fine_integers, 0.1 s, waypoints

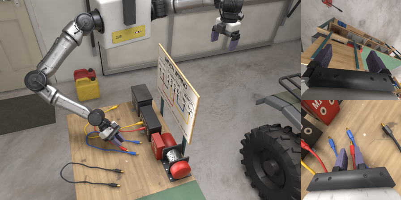R 509 -283 50, 65 38 -66, 50 -87 0, 22. L 578 225 508, 3 -2 -100, 100 5 3, 94. Base. Camera 1232 -548 1026, -63 39 -67, 51 86 1
50946,-28274,5007,-25913,-6899,-11709,2197,57806,22520,50755,21453,22455,15,9400,0,0,0

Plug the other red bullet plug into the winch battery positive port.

50973,-28215,3635,-25970,-6741,-11813,2190,57821,22471,50735,21448,22451,16,9400,-2,-1,3
